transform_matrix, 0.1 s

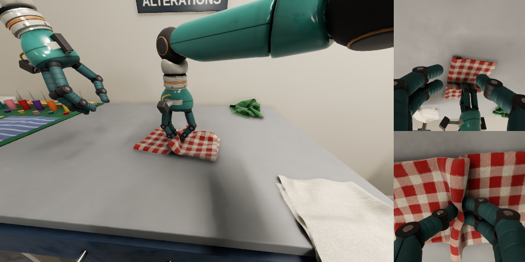R 537 98 784, 1 0 -100, 16 99 0, 0, tips 0 -9 143, 12 8 145, -12 8 145. L 490 294 901, 10 -38 -92, 99 4 9, 43, tips 0 31 145, 12 -29 146, -12 -30 147. Base. Head 6 28. Camera 193 9 993, 87 9 -48, 10 -100 0
right matrix: -0.988 0.156 0.006 0.537 0.156 0.988 0.003 0.098 -0.005 0.004 -1.000 0.784; gripper: 0.000; thumb: 0.000 -0.009 0.143; index: 0.012 0.008 0.145; middle: -0.012 0.008 0.145
left matrix: -0.003 0.995 0.101 0.490 0.923 0.042 -0.383 0.294 -0.386 0.092 -0.918 0.901; gripper: 0.043; thumb: 0.000 0.031 0.145; index: 0.012 -0.029 0.146; middle: -0.012 -0.030 0.147
base: 0.000 0.000 0.000
head: 0.099 0.497

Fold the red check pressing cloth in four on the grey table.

right matrix: -0.988 0.156 0.006 0.535 0.156 0.988 0.004 0.097 -0.005 0.005 -1.000 0.803; thumb: 0.000 -0.003 0.141; index: 0.012 0.003 0.144; middle: -0.012 0.004 0.144
head: 0.098 0.495
